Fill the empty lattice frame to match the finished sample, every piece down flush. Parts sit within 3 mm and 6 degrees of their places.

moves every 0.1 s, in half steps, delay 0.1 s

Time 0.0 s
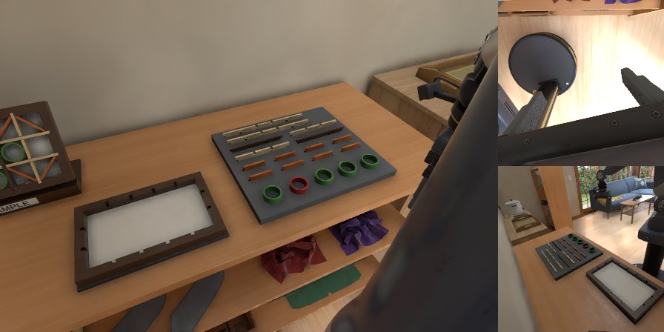C543 R576587332499600500577501564110e531489273

hold
B501496497
B503487490
B505473482
B507460473
B508450466
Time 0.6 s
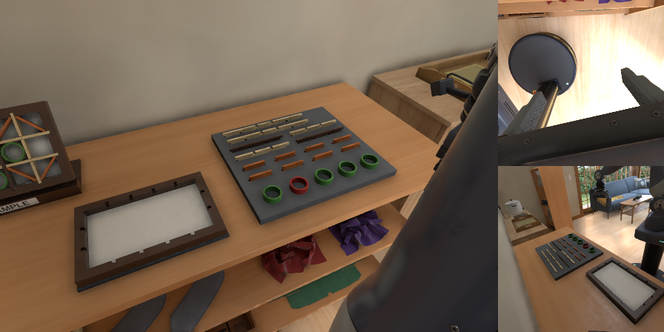C543 R584587336500600500580500561110e536489277

B509444460
B509440457
B509439457
B509442460
B509448464
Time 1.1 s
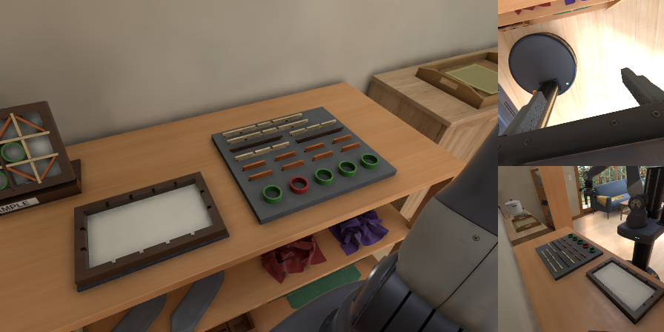C543 R620587349499600500588501548110e562489297

B507457469
B505468477
R497498497 B503481486
hold
hold
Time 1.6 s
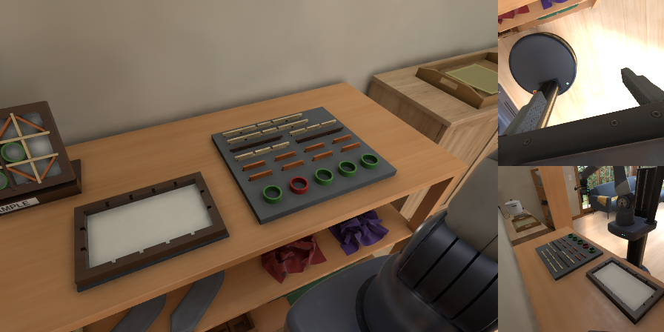C543 R642587354499600500592501540110e582489309

hold
hold
hold
hold
hold
R475504513500492500460
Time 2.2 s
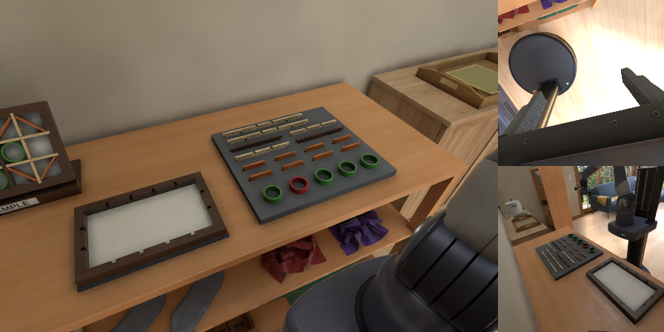C543 R641587354499600500592501540110e582489309

R447508527500484500460
R424510538500478500460
R410512545500474500460
R403514550500470500460
R403514550500470500460
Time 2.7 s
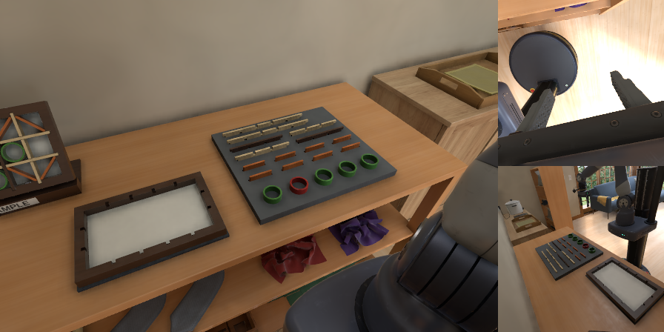C543 R624590363500600500583500556074e575487309

R403516550502470500460
R403516550502470502462
R405516548500470502500
R403516550500470500500
R403518550502470500500
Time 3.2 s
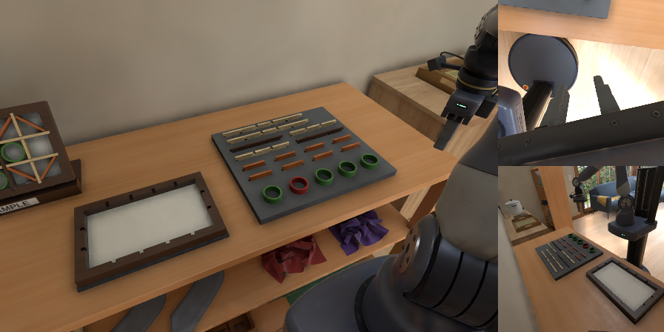C543 R598594376500600499564500577029e569487313

R405518550502470502500
R405518550502470502500
R403520550500470502500
R403522550500470500500
R404522552502470500500
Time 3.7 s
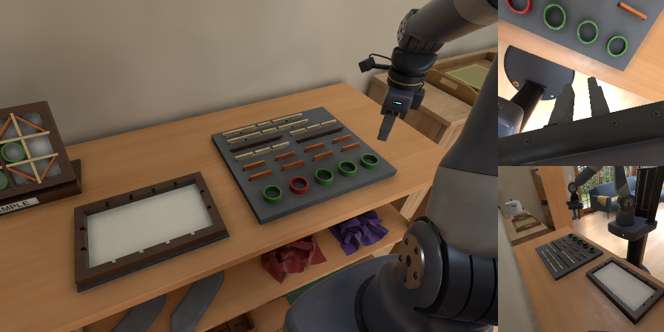C543 R574599388500600499542501591022e565489321

R405522550502470502500
R405524548500470502500
R405526548500470500500
R407526549502470500500
R409528549502470502500
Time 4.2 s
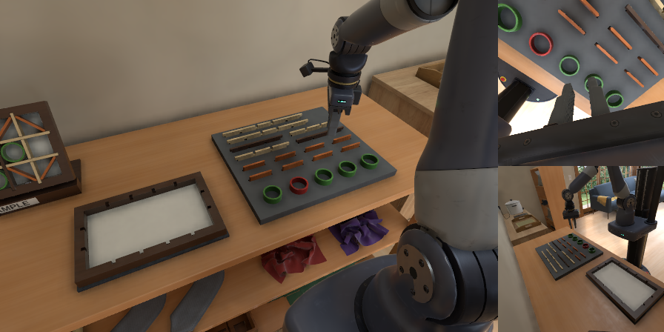C543 R545606402501600499512501599022e553497337

R407530549502470502500
R409534547502472500500
R412538546500472500500
R414546544500470500500
R419552541502470502500
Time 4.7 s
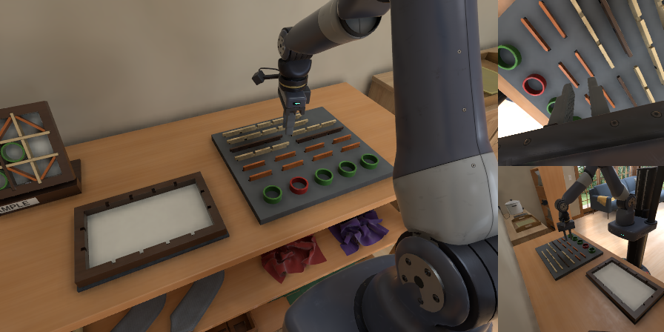C543 R522615414501600500488500599022e543506348

R440550531502470502500
R461546520502472500500
R481534510502478500500
R493524505500486500500
R502510500500494502500
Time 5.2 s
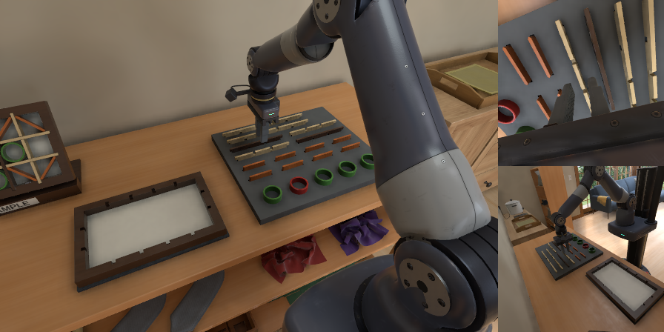C543 R508628421500600500462500593022e533519358

R502502498
hold
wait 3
R503498497
hold
hold
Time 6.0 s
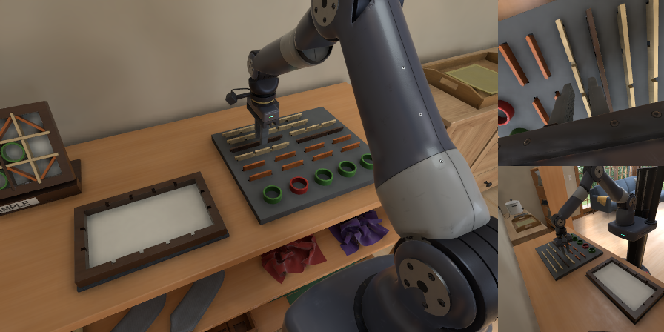C543 R508629422500600500460500592022e533519358

hold
R507524495
R510548492
R510548494
R505530497
R500518498
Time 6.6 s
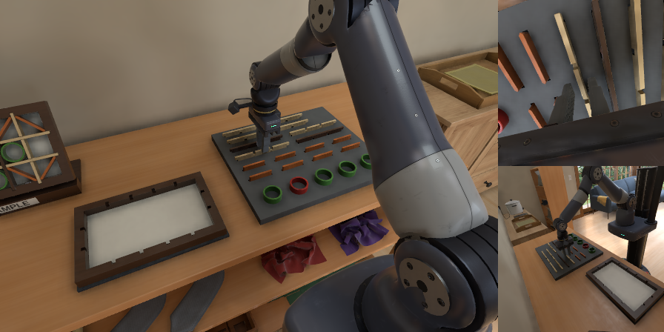C543 R509637421500600500460500592022e533523361

R500512498
R500506498
hold
hold
R502498498500502500478
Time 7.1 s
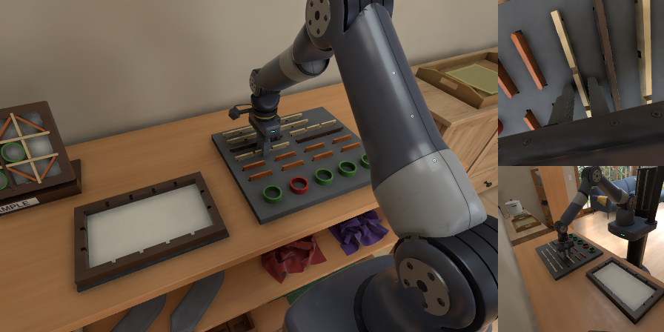C543 R509640420500600500460500592022e532524362

hold
hold
hold
hold
R500498500500498500500
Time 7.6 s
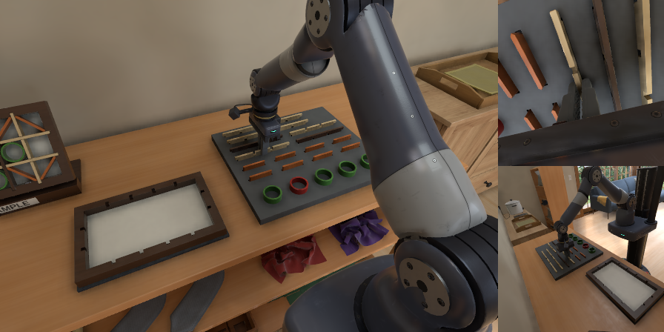C543 R509640420500600500461500592007e533524362

hold
R500496498
R500486498
R499470496
R491454488
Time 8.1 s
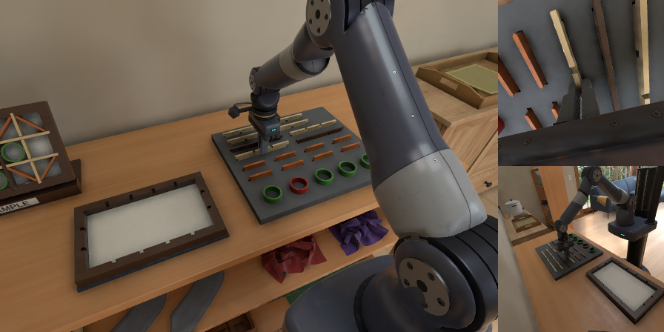C543 R509638421500600500460500592007e533524362

R476446478500502500500
R453454463500510500500
R436470449500520500500
R427484442500528500500
R425492440500534500500
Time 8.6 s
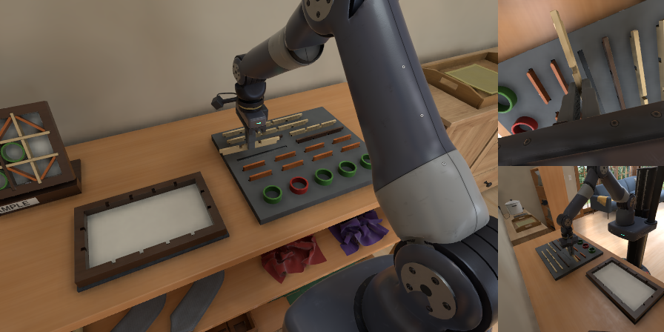C543 R497628411500600500470500595007e529516354

R425498440500538500500
R424500438500538502500
R425498440500538502500
R425498440500538502500
R425498440500536500500
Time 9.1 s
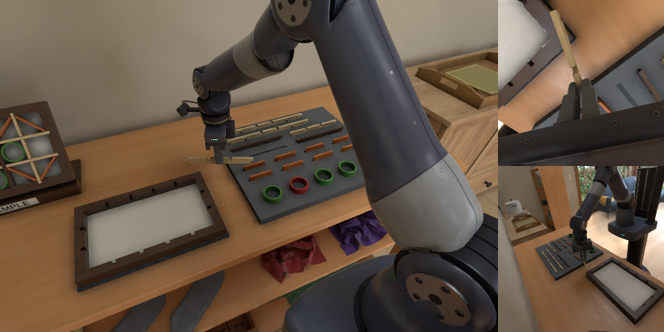C543 R477627395500600500504500600007e519515345

R423498440500536500500
R425498442500538502500
R427500440500538502500
R427500440500538502500
R425498440500538502500
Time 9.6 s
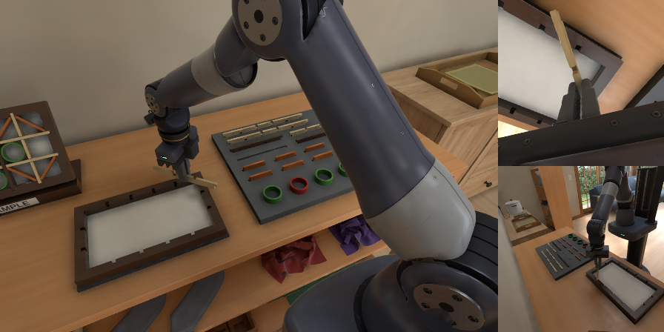C543 R456628379501600500538500592007e508516337

R425498442500536502500
R427498440500536500500
R427498440498538500500
R425498440500538502500
R427500442500538502500
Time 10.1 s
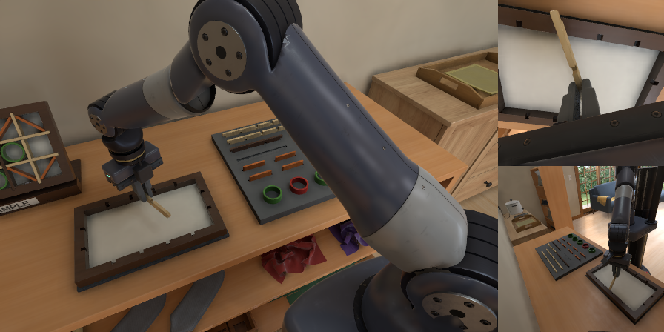C543 R435628363501600500568499573007e497521329

R429504443500538502500
R437510451500538502500
R450516460500536502500
R471518475500528502500
R488516489500520500500
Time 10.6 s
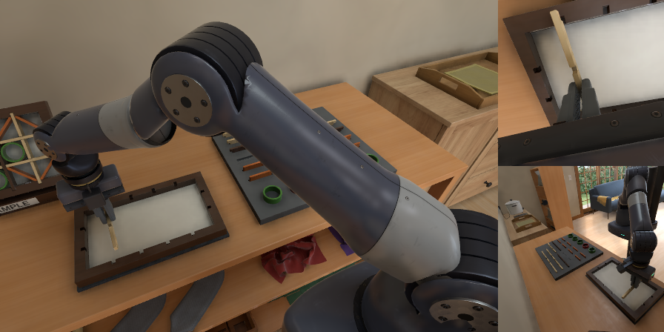C543 R418631350500600500589500546007e487530322

R499510496500512500500
R502506498
hold
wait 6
R504500499
R504506499
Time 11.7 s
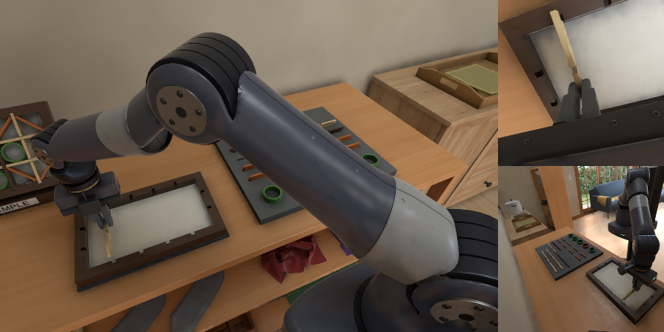C543 R417633349500600500592500539007e486533322

R502508498
R502510498
R502510498
R502510498
R502508498
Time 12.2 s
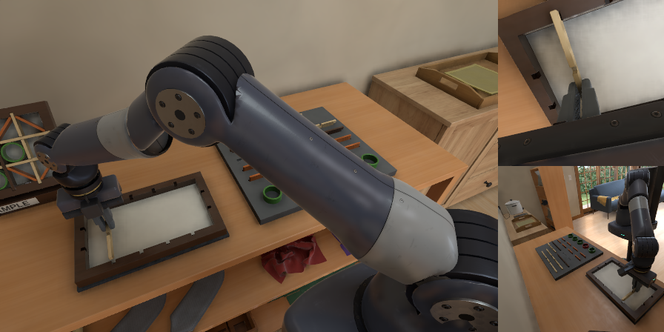C543 R417636349501600500592500539007e485534322

R502508500
R503510503
R503508503
R504506501
R502504498
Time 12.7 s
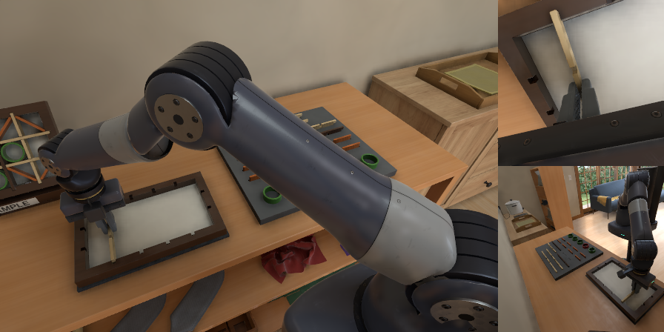C543 R417639349500600500592500540007e485536322

R500502498
R498502498
R499502496
hold
R503498497
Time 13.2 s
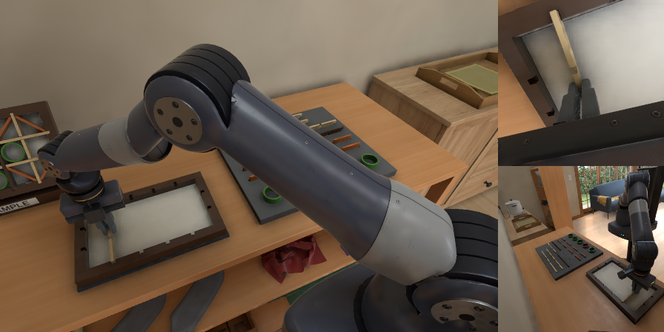C543 R417639349501600500592499540007e484536322

R504498499
R506498499
R506502499
R502506500
R502510500
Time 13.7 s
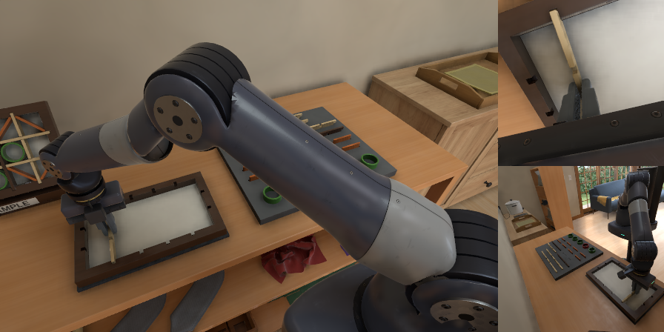C543 R417640349500600500592500540007e484536322

R502510500
R502506498
R502504498
hold
hold
R502504498500500500516
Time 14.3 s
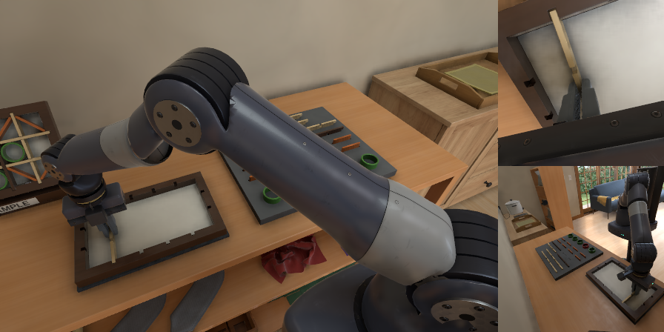C543 R417641349500600500592500539007e484537323

R502502498
R502496500
R502488500
R502470498
R506452501
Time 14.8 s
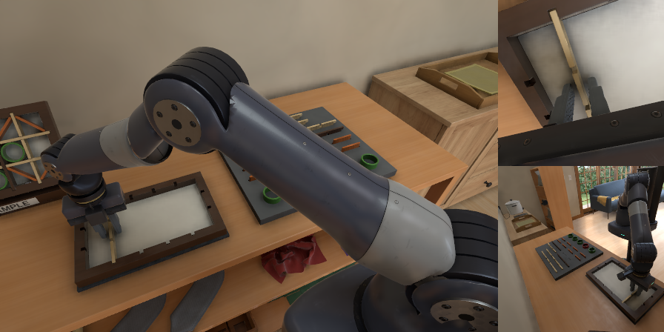C543 R417640349501600499592500540023e484537322

R525452516500492500500
R548464533500486500500
R569480550500480500500
R583490560500474500500
R590496565500472500500
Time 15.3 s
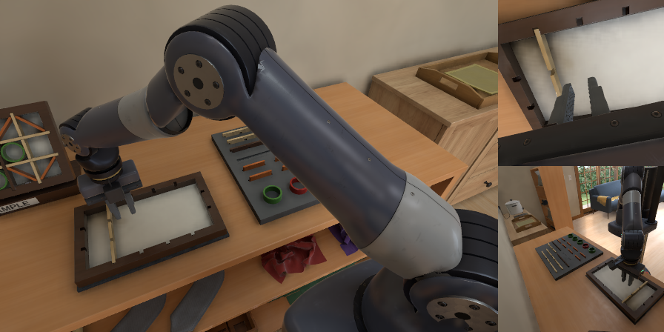C543 R429631358500600500586500550023e491527325

R590498565500472500500
R590498565502472500500
R588498563502474500500
R588498563500474498500
R590498564500472498500
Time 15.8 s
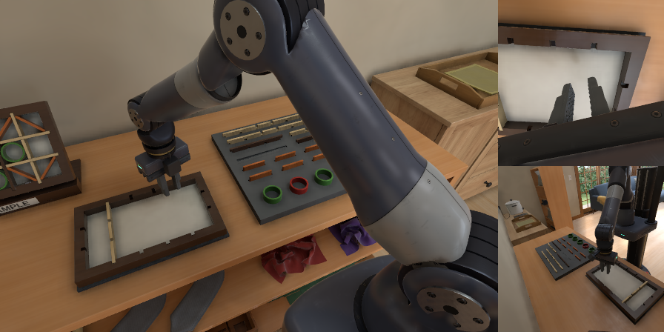C543 R455631377500600500569500573023e506518336

R588498563500472500500
R590498564500472500500
R590498565500474498500
R588498563502474498500
R588498563502472500500
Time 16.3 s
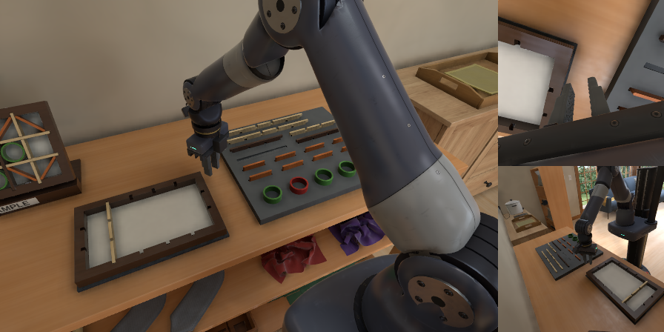C543 R476631393500600500550500587023e515516344

R588498563500472500500
R590498564500472498500
R590500565500472498500
R588498563500474500500
R588498563500474500500
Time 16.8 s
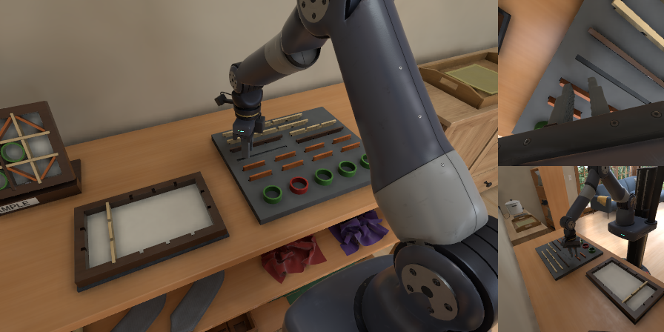C543 R500631411500600499526500597023e528516353

R586498563502472498500
R588500563502472498500
R590498564500472500500
R588498563500472500500
R588498563500472498500
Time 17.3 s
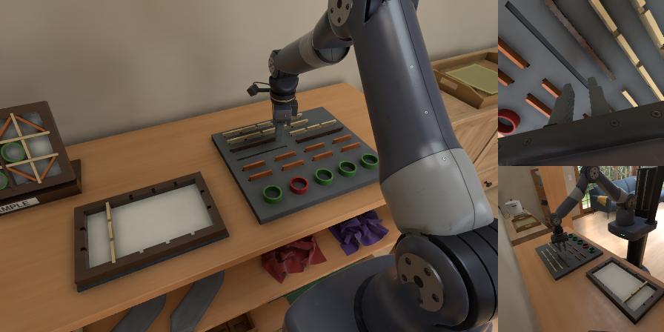C543 R524631429500600500500500600023e540521362

R587498561500474498500
R588500563502474500500
R586502563502472500500
R570504551500472500500
R555508539500474498500
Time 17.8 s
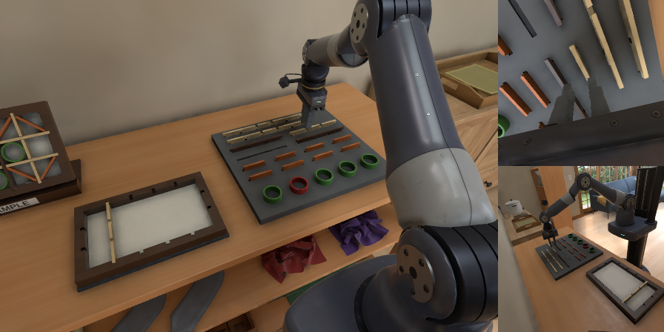C543 R547632446500600500474500597023e552531371

R535512524502480498500
R518512510502486500500
R507506504500492500500
hold
hold
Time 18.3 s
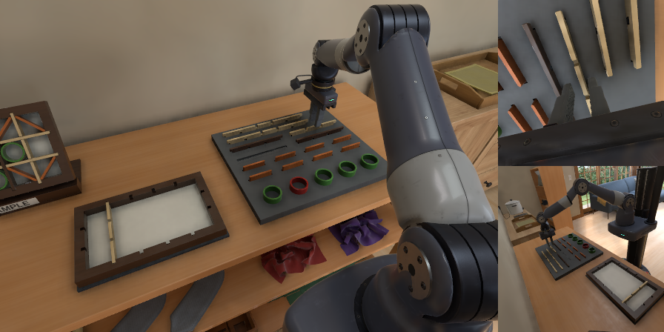C543 R553634451500600500460500592023e557538375

R498498498
hold
hold
R498498498
hold
R498498498
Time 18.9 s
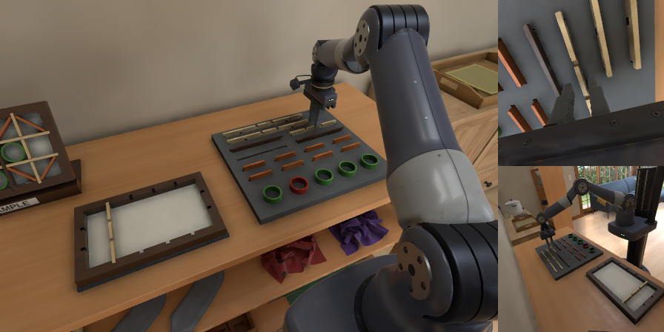C543 R553634451500600500461500592023e556538375

hold
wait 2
R500516500
R500532500
R500530498
R500516498
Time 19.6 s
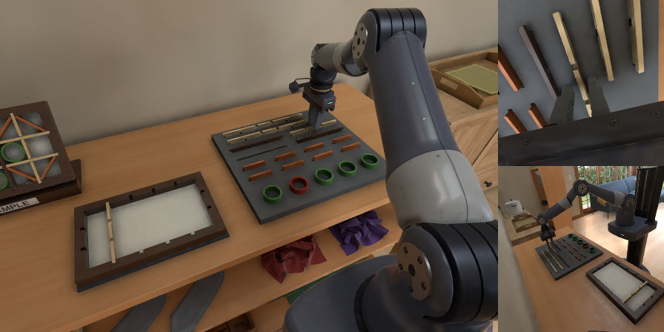C543 R553639451500600500461500592023e556541376

R500504498
hold
hold
R500500498500500500478
hold
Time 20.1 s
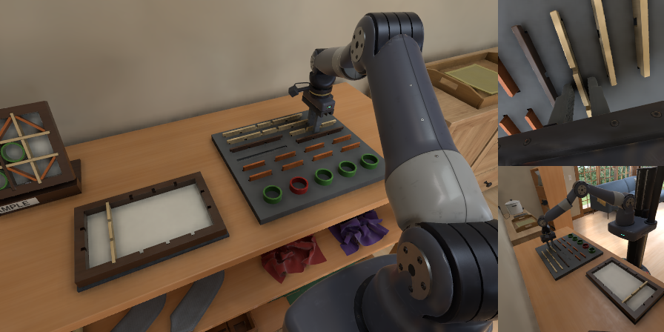C543 R553640451500600500461500592023e556541376

hold
hold
hold
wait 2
R500496498
R500484498
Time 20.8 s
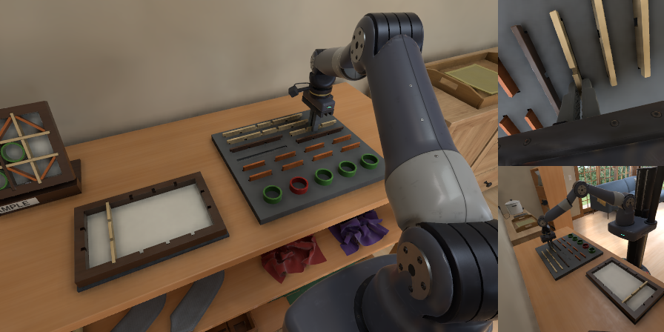C543 R553640451500600500461500592007e556541377

R498470498
R488454489
R473446475
R451454454500508500500
R430470437500520500500
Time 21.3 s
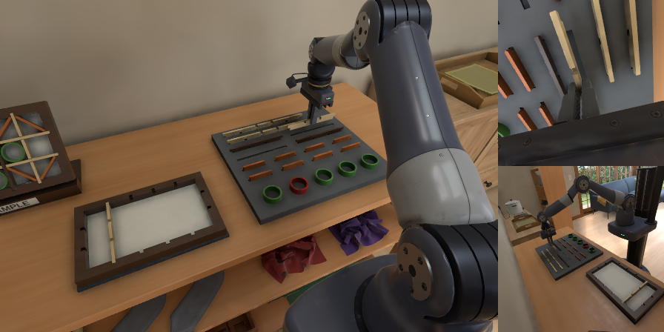C543 R547630446500600500463500593007e553531371

R422484429500528500500
R420494427500534502500
R418498426500538502500
R418498428500538500500
R420498428500536500500
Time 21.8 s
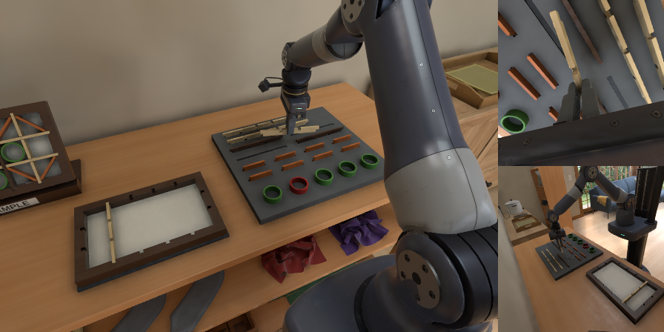C543 R525628427500600500494500600007e542518361

R420498427500536502500
R420498427498538502500
R420498428498538502500
R420500428500538500500
R420498428500538500500
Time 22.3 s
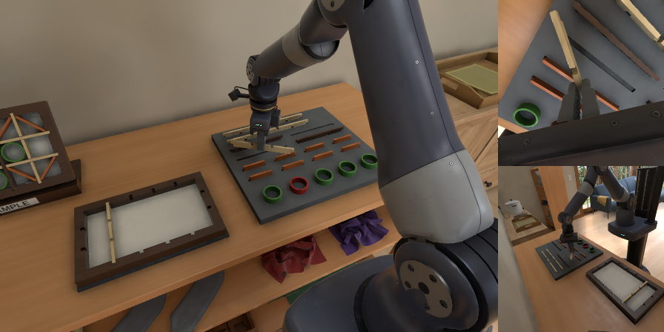C543 R505628409500600500525500597007e533513353

R422498429500536502500
R420498428500536502500
R420500427500538502500
R420498428500538502500
R422498429500538500500
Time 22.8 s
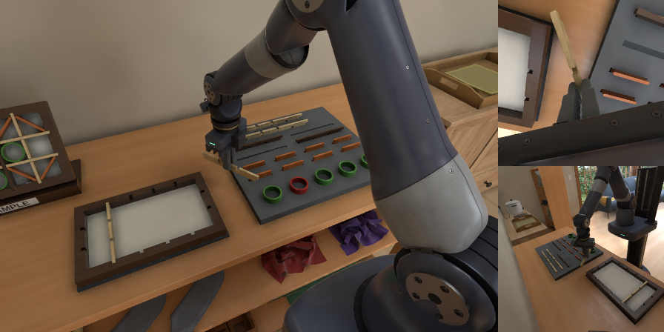C543 R481628388500600500560500580007e520510341

R420498428500538500500
R422502429500536502500
R425508432500538502500
R439518445500538502500
R456524459498536502500
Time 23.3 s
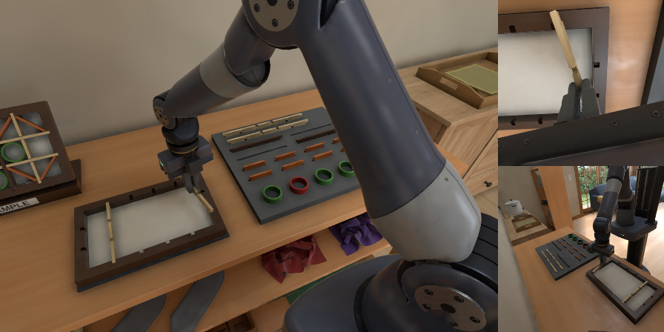C543 R462629371501600500582499557007e511511333

R477524476498528502500
R492522490500522500500
R498512498
R502504500
R504500501500500502500
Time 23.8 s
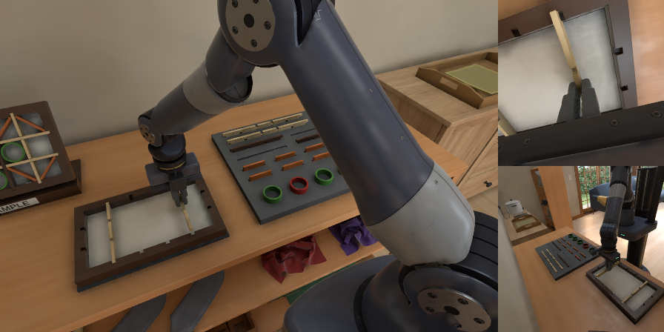C543 R457635366501600500592500540007e505515332

hold
hold
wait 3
R504500499
hold
hold
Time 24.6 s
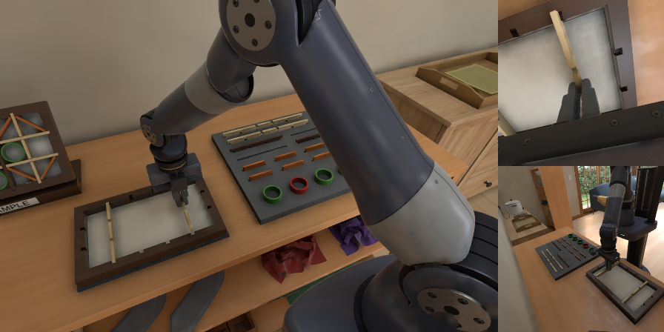C543 R457635366500600499592500540007e505515332

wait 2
R504502501
R504506501
R502510498
R502510498
R504508501
